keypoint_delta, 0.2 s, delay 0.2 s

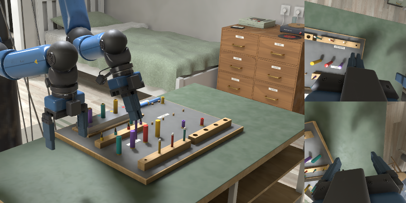R -213 498 1010, 0 100 0, -68 0 -73, 94. L -36 486 1139, 31 91 -29, -68 -1 -73, 6. Base. Camera 1474, 1 36 93, 100 -3 0

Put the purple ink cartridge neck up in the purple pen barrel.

R500500500 L437479580504501504497501496 B500500500
